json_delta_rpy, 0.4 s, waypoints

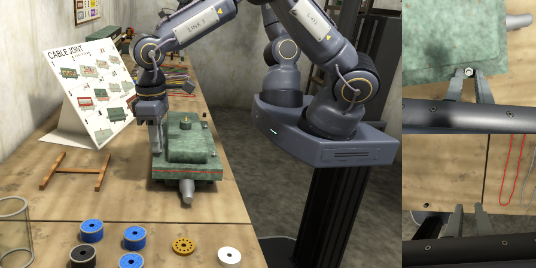R 392 -434 219, 0 0 -100, 0 -100 0, 18. L 558 196 95, -14 2 -99, 36 93 -3, 17. Base. Camera 655 908 427, -25 -89 -38, -97 24 9

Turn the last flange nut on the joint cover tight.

{"right": {"position": {"x": -0.1, "y": -0.2, "z": 0.2}}, "left": {"position": {"x": -3.7, "y": 0.4, "z": -6.3}, "rotation": {"roll": 0.1, "pitch": 0.0, "yaw": 2.1}, "grip": 0.09}, "base": {"forward": 0.1, "left": 0.2, "turn_left": 0.0}}
